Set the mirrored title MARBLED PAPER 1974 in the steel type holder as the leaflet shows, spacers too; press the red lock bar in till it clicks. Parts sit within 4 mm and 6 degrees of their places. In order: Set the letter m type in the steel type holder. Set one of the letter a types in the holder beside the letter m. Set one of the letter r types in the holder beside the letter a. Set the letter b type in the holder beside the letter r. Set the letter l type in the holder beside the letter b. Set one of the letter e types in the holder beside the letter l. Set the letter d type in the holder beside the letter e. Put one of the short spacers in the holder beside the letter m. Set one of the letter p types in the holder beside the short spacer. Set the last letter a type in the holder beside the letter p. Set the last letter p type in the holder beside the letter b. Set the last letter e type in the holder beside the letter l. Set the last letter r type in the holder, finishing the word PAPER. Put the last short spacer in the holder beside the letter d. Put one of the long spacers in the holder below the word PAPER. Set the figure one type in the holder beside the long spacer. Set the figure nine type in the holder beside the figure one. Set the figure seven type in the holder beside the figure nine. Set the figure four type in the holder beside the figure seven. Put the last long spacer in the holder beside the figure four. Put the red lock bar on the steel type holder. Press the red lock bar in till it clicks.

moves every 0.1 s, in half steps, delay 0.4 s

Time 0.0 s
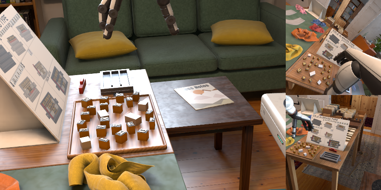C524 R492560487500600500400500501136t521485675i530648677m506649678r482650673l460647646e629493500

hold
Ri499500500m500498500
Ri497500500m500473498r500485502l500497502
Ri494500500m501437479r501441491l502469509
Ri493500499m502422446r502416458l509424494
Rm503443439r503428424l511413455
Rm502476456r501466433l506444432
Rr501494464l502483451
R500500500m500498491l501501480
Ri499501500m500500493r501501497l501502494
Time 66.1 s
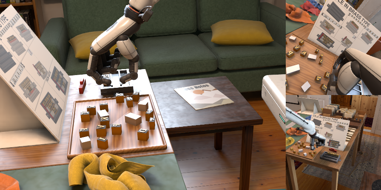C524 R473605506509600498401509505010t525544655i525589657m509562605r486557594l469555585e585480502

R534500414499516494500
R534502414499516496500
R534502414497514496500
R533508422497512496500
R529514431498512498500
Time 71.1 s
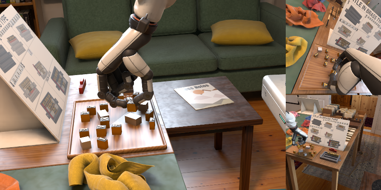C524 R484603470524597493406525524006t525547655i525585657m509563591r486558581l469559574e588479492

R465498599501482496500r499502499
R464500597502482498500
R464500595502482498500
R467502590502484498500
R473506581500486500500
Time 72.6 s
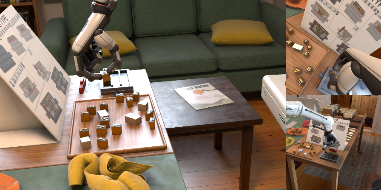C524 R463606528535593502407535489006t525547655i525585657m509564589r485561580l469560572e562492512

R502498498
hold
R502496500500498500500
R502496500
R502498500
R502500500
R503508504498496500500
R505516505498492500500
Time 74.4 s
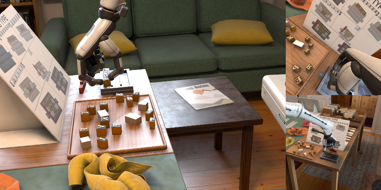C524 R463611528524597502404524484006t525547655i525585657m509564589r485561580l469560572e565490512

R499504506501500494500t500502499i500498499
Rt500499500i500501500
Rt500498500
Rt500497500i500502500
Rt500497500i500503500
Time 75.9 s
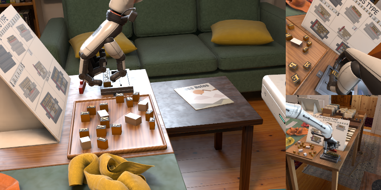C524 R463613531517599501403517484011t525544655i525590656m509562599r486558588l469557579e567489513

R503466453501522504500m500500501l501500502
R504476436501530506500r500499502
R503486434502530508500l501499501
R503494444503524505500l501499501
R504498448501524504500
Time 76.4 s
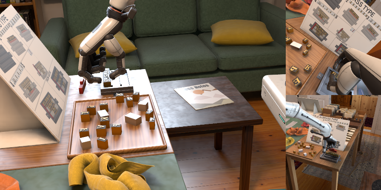C524 R463609528516599499402516489010t525544655i525589657m509562605r486558592l469557582e570487512

R502496449501524504500l500499501
R502496449501524504500
R502498449501524504500l500500501
R502498449503524504500
R502498449503524504500
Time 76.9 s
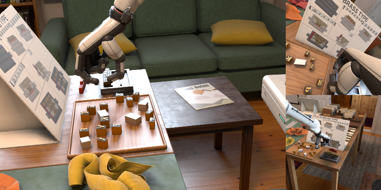C524 R463606512510599497402510514010t525544655i525589657m509562605r486557594l470556584e577483503

R502498440503528504500
R502498426503534505500
R499496413503540505500
R501498402503546505500
R501500394503548504500
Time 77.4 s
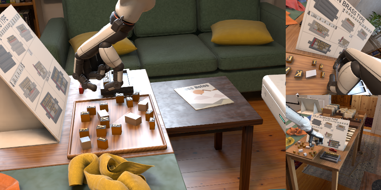C524 R463606498506600497407507536010t525544655i525589657m509562605r486557594l470555585e578482497

R500502390502550502500
R502506396502548500500
R502512408502542498500
R502516420500536498500
R502520440498528498500
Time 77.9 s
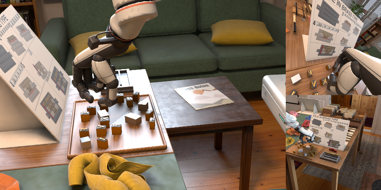C524 R462605473500600498428501569010t525544655i525589657m509562605r486557594l470555585e573486485

R502518457498520498500
R501512475498512498500
R502504487498506498500
R501500496
R502498500500500500500
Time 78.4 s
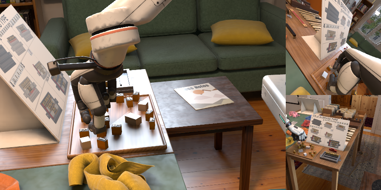C524 R462609449499600500459499591010t525544655i525589657m509562605r486557594l470555585e561498468

hold
hold
hold
hold
R501498504
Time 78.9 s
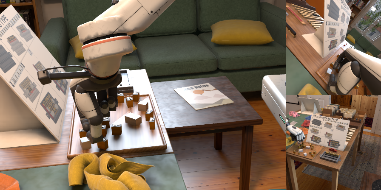C524 R462610445500600500464500593010t525544655i525589657m509562605r486557594l470555585e559502465

hold
R501498504
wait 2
R500498500
R491502498
R482504493500498500500
R482510493
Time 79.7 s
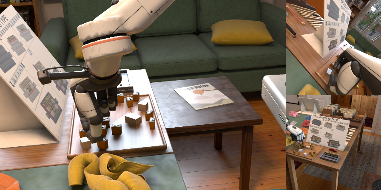C524 R462610446500600500464500593010t525544655i525589657m509562605r486557594l470555585e559502466

R489512496498498500500
R496512499
R498506500t500503500i500497500
Rt499505500i500495500
hold
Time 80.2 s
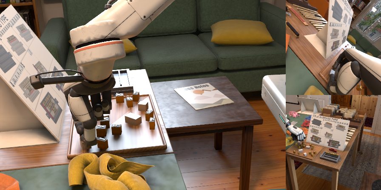C524 R458612444500600500463500593010t525544655i525589657m509562605r486557594l470555585e556505464

Rt500503500i501495500
R504502501500500500500t500498500i500499500
Rt501501498i501497498m500500499r500501498l501500498
Rt501505497i501495497m500499495r500500496l501500496
Rt501508497i501492497r500500496
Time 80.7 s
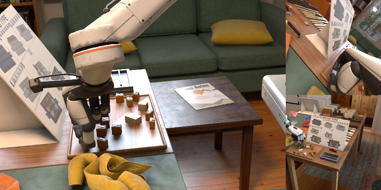C524 R457614444500600500463500593005t524548655i525586657m509562605r486557594l470555585e555506464

R503498504m500500495r500500496l501501496
R503484504m500500495r500500496l501501496
R503466504r500500496
R502454512498504500500t500506497i501495497m500500496r500501496l500501497
R503454526498512500500t500504498i501497498m500500496r500501496l500501497
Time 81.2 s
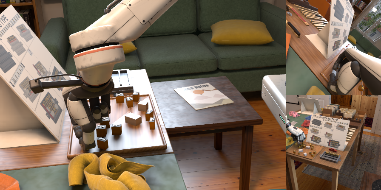C524 R458614444499600500463500593004t525547655i526585657m509561601r486557590l470556581e555506464

R506468548496522499500m500501496l500501497
R507478566493530497500i500496498r499501497
R509488586491538498500m500502498r499502498l500501499
R508492598492544500500t500505498l500501499
R510496602492546500500t500504498r500502499
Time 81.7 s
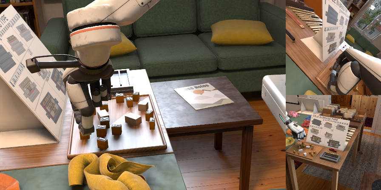C524 R458605448499600499469501595005t525547655i526585657m509561594r486557584l470558576e557502466

R510500602494546499500i501496498
R511500604494546501500t500505498i501495498m500500499r500502499l500500499
R510498602494548501500t500506498i501494498r499501498
R510498602496548501500t500507497i501494497m500501498
R510498602496546501500i501493497
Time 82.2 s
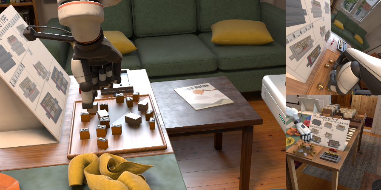C524 R460603475497599490512510599006t524547655i525585657m509563591r486560582l469559574e555499479

R510498602496546501500t501508496r500501499l501501499
R512498602498546502500
R512500600498546502500
R510500600498546502500t501508497
R510500600498546500500
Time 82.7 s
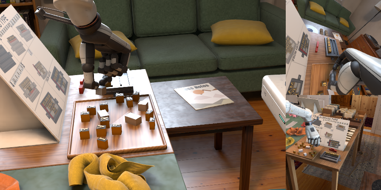C524 R462603503490599487554516583006t524547655i525585657m509564589r485561580l469559573e552499492

R511500598500546500500
R509500598500548502500
R509502596500546502500
R509504586500540502500
R509508574500534500500
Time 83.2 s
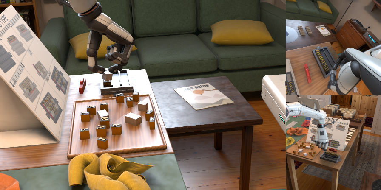C524 R465603528484598491581519555006t524547655i525585657m509564589r486561580l469560572e549501502

R505510554500526500500
R504510540502518500500
R503506526502512502500
R503502514500506502500
Rt501506497
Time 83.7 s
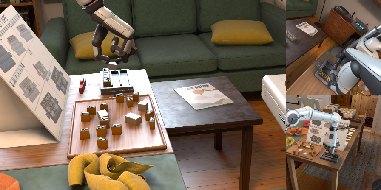C524 R467605551481598497596519520006t524547655i525585657m509564589r486561580l469560572e545508515

R502498500t500504498i501495497
R502498498502500500500t500503499i501496498m500499501r500500501l500499501
R502498500m500499502r500499501l501499502
Rr500499502
Rm500500502
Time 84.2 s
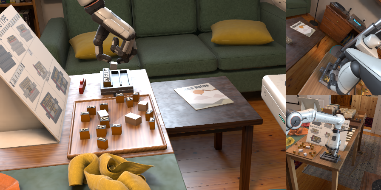C524 R467606556480598499597520512006t524547655i525585657m509564589r486561580l469560572e544511519

hold
hold
R502498498
hold
R502498498
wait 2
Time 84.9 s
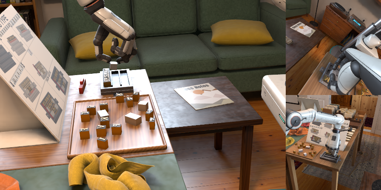C524 R467606556481598499597519512006t524547655i526584657m509564592r486560582l469559574e544511519

hold
R506498501498504500500
R509498502
R505506503500502500500
R502514502
R502518502
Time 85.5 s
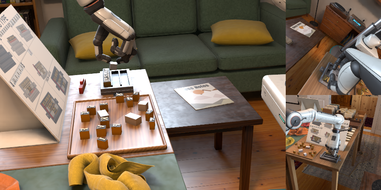C524 R467606556481598499597519512006t524547655i526584657m509564592r486560582l469559574e544511519

R502514502500500498500
R500508500500502492500
R498504500503500483500
R496502501504498477500t501505498
R494502501505500473500m500500499
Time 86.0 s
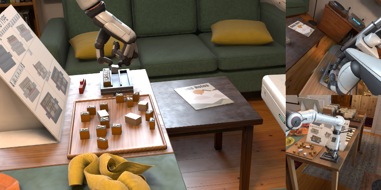C524 R468609557481598499598519510006t524547655i526584657m509564592r486560582l469559574e543511519

R495504503504500477500t501506497i501495498r500501499l500500499
R495508503502500487500t501507497m500500498r500501498
R502506508500500498500t501508496i501494497
R504504509499500506500t501506497i501495497
Rt500502500i500498499m500500501r500500501
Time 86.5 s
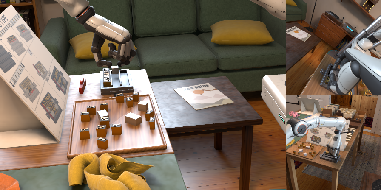C524 R467611557501600501599498510006t524547655i526584657m509564591r486560582l469559574e533530520

Rt500499501i500500499l500500501
Rt500498501i500501500
Rt500497501i500502500
Rt500495501i500503500
hold
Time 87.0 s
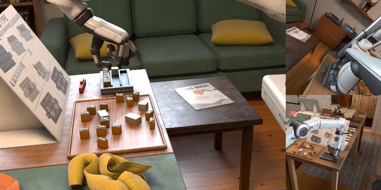C524 R467611559500600501599500510006t524547654i526585657m509564590r486561581l469559573e533530521

Rt501495501
Rt501495501
hold
Rt500496502
hold
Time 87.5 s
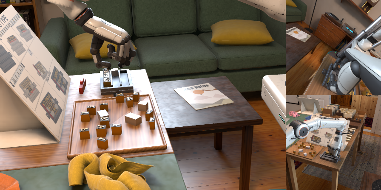C524 R467611559500600501599500510010t524545654i526588657m509564591r486561581l468559574e533530521

hold
R504484489500502500500
R505468475500502502500t500498502
R505464454500502502500t500502500i500501500m500499504r500499502l501500502
R507474433498502502500t500504499i499501500m500499508r499501505l500500504
R509486414498504502500m500498510r500497508l501498507
R513490404499506504500m500500508r500499505l500499505
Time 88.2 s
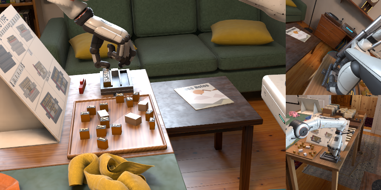C524 R467610558500600501600500510014t525540655i526588657m509564591r486561581l468559574e533529521

R512494398499506504500m500500503
R512496396498504502500m500500503r500500503l501500502
R510498398496504503500m500500503l501500502
R511498400496506503500
R511496402496506503500r500499502l500499502
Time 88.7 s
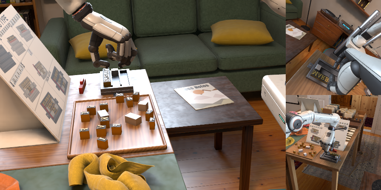C524 R469605539497600501600503507011t525543655i525590657m509561601r486559589l469557580e537517512

R512498396496504503500
R510498398498504502500l501499501
R510498398498506500500r500499501l501499501
R511496402496506501500
R510498398496504503500
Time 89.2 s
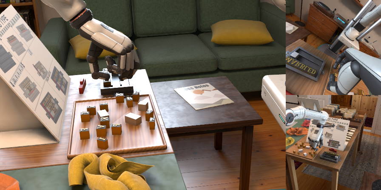C524 R471605511494600501600506501010t525544655i525590657m509562605r486558592l469557583e541510501

R509500400498504502500
R509502402498504500500
R509508413496504501500
R508512427496504503500
R505516442
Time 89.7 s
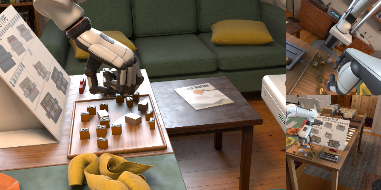C524 R473604482492600501600508497010t525544655i525590657m509562605r486557594l470555585e543509490

R504516458498502500500
R502510479
R502504489
hold
R502500500
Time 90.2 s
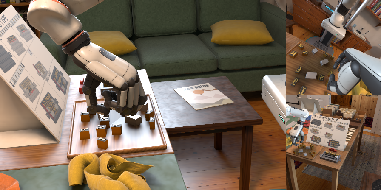C524 R475607459491600501599509493010t525544655i525590657m509562605r486557594l470555585e543511480

hold
hold
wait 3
R501498504
hold
hold
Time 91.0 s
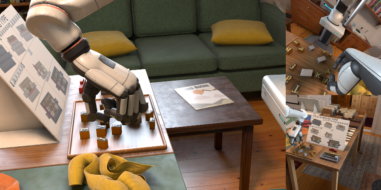C524 R475609455491600501599509492010t525544655i525590657m509562605r486557594l470555585e542513479

hold
R506500519500502500500
R509506533
R506512527498502500500
R502516512
R503516504
R502510502
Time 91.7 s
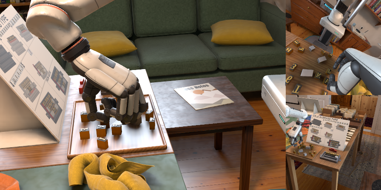C524 R475610457491600501599509492010t525544655i525590657m509562605r486557594l470555585e543512480

hold
hold
R502500502t500502500i501497500
Rt500505500i501495500
Ri501494500
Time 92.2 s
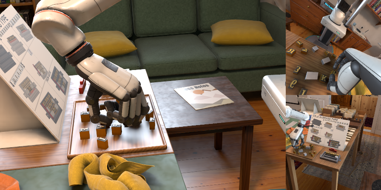C524 R476614460491600500599509491010t525544655i525590657m509562605r486557594l470555585e542512481

Ri500494500
Rt500499499i500498499
Rt500502498i500496497m500500498r500500498l500500498
Rt500506497i501494496m500500495r500500496l501501496
Rt501507497r500500496
R500494502t501508497i501493497m500500495r500500496l501501496
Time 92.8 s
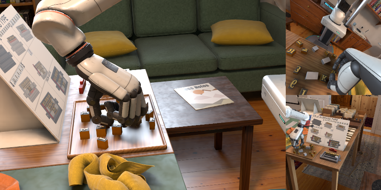C524 R476614461491600500599509491005t525547655i525585658m509562605r486557594l470555585e542512481

R500480502t501507497i501494497m500500496r500500496l501501496
R501464504t500505498i500496499m500500496r500500496
R502454512500500502500t500504498i500497499m500500496r500501496l500501497
R501454524500498502500m500500496r500501496l500501497
R499464547501498504500t501505498i501496498m500501496l500501497
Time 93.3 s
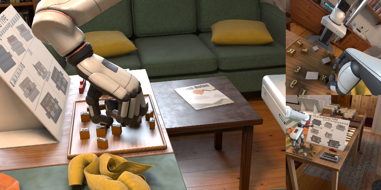C524 R476613461491600500599509491005t525546655i525584656m509562599r486557589l470556580e542512481

R497478568502496508500i501495498m500501497r499501497l500501497
R497488586502494508500t501506498m500501497r499502498
R495494597502494508500t501507497i501494497r499502498l500501498
R494498601502494510500t501508497i501493497m500501498r500502498
R494498603504494509500t501507497i501494497r500502498
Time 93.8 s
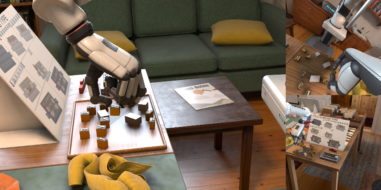C524 R475603468488599500599512492006t524547655i525584657m509563592r486558583l470558575e546507484

R496498601504494507500t500508497i501493497
R494498601501494506500t501508497
R494498603501494506500
R494498603503494505500
R493498599503494505500
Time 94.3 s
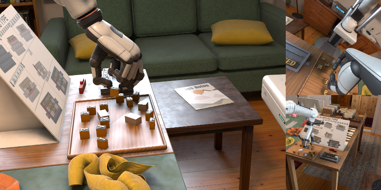C524 R473602494480598501598520499006t525547655i525584657m509564589r486561580l469559572e551500494

R493500599501494506500
R494500601501494504500
R492502602503494504500
R493506587502494502500
R495508576502496502500
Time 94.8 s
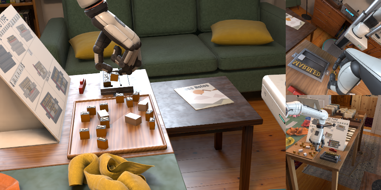C524 R470602522475597499597526505006t525547655i525584657m509564589r486561580l469559572e552499504

R497508558502496502500
R498508541
R499506525
R500502512
R501500506
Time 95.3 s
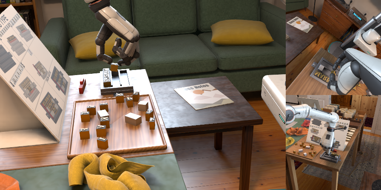C524 R468604547473596498596527510006t525547655i525584657m509564589r486561580l469559572e550502514

hold
hold
hold
hold
hold
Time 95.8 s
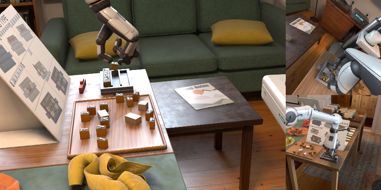C524 R468605552473596498596527511006t525547655i525584657m509564589r486561580l469559572e549504517

R502498498
hold
R504498497
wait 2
R501508504500498500500
R500520508498496500500
R502524508
